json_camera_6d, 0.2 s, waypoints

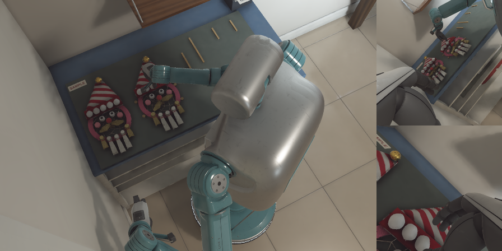R -162 -196 1685, 2 40 92, -47 -81 36, 42, tips 15 18 124, 24 76 126, 6 75 125. L -140 303 1257, 2 39 92, 29 88 -38, 96, tips 15 12 123, 21 -106 124, 4 -106 125. Base. Camera 1553, -2 -39 -92
{"right": {"position": [-0.162, -0.196, 1.685], "rotation": [-0.884, 0.437, -0.168, -0.467, -0.806, 0.364], "gripper": 0.042, "thumb": [0.015, 0.018, 0.124], "index": [0.024, 0.076, 0.126], "middle": [0.006, 0.075, 0.125]}, "left": {"position": [-0.140, 0.303, 1.257], "rotation": [0.956, -0.276, 0.095, 0.291, 0.877, -0.383], "gripper": 0.096, "thumb": [0.015, 0.012, 0.123], "index": [0.021, -0.106, 0.124], "middle": [0.004, -0.106, 0.125]}, "base": [0.000, 0.000, 0.000]}

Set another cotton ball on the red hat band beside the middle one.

{"right": {"position": [-0.162, -0.196, 1.685], "rotation": [-0.884, 0.436, -0.165, -0.466, -0.808, 0.361], "gripper": 0.042, "thumb": [0.015, 0.018, 0.124], "index": [0.024, 0.076, 0.126], "middle": [0.006, 0.075, 0.125]}, "left": {"position": [-0.140, 0.303, 1.257], "rotation": [0.956, -0.277, 0.095, 0.291, 0.877, -0.382], "gripper": 0.096, "thumb": [0.015, 0.012, 0.123], "index": [0.021, -0.106, 0.124], "middle": [0.004, -0.106, 0.125]}, "base": [0.000, 0.000, 0.000]}
